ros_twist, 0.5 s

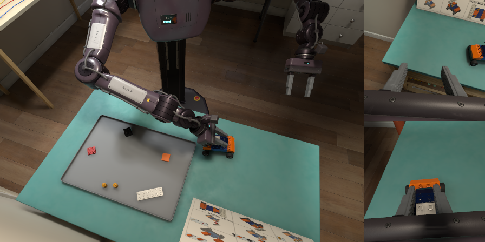R 572 103 77, 25 74 -62, 95 -32 0, 31. L 493 394 201, 73 -24 -64, -31 -95 1, 60. Base. Camera 883 -130 807, -50 10 -86, 20 98 0

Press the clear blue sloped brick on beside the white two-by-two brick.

right_twist: {linear: {x: -0.004, y: -0.003, z: -0.031}, angular: {x: -0.04, y: 0.02, z: 0.00}}
right_gripper: {position: 0.019}
left_twist: {linear: {x: -0.001, y: 0.000, z: 0.001}, angular: {x: 0.00, y: 0.00, z: 0.00}}
left_gripper: {position: 0.060}
cmd_vel: {linear: {x: 0.000, y: 0.000}, angular: {z: 0.000}}
